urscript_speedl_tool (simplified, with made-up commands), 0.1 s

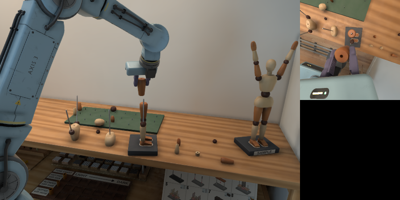R -11 253 884, -13 88 46, 96 0 27, 31. Camera 541, 1 34 94, 100 -2 0

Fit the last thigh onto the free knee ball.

speedl(in_tool([-0.039, 0.002, 0.046, 0.00, 0.00, 0.00]), a=5)
rq_move(179)
